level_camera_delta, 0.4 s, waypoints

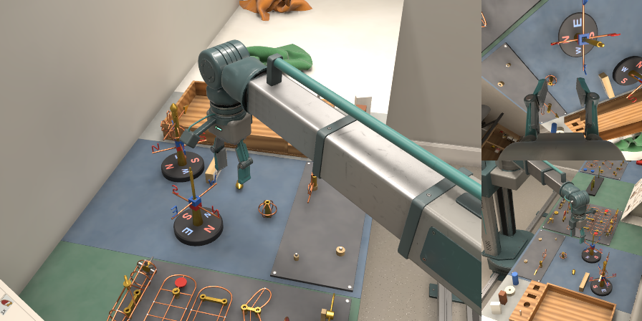R -52 648 825, -1 100 0, -71 0 71, 52. Base. Camera 784, -3 61 80, 100 5 0

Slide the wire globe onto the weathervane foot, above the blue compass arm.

R566576512500509499500 B500500500
